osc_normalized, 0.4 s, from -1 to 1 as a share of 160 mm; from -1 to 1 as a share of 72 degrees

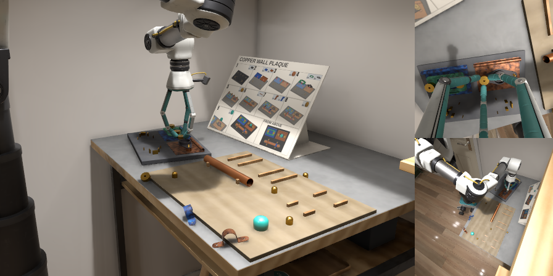R 550 -37 48, 0 0 -100, -92 -40 0, 21, tips 0 -16 199, 15 9 200, -15 8 200. Base. Camera -274 -927 406, 69 66 -29, 69 -73 -1

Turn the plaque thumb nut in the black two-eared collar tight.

[-0.002, 0.001, -0.006, 0.001, 0.001, -0.502, 0.95, 0.000, 0.056, -0.017, -0.071, -0.038, -0.029, 0.064, -0.033, -0.028, 0.000, 0.000, 0.000]
